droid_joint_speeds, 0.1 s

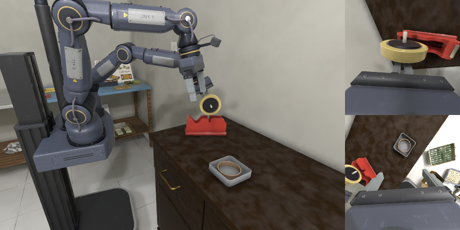R joints 11 9 0 81 -28 74 34, 462 -422 283, 19 -18 -97, -68 -74 0, 110. L joints -45 72 -24 39 -1 54 106, 650 -186 153, 47 -17 -87, -81 30 -49, 7. Torso joints 517. Base. Camera 171 -972 457, 31 87 -38, 94 -34 0

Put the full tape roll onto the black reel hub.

[0.00, 0.00, 0.00, 0.00, 0.00, 0.00, 0.00, 0.00, 0.05, 0.00, 0.06, 0.21, 0.03, -0.27, -0.10, 1.00, 0.000, 0.000, 0.000, 0.00]
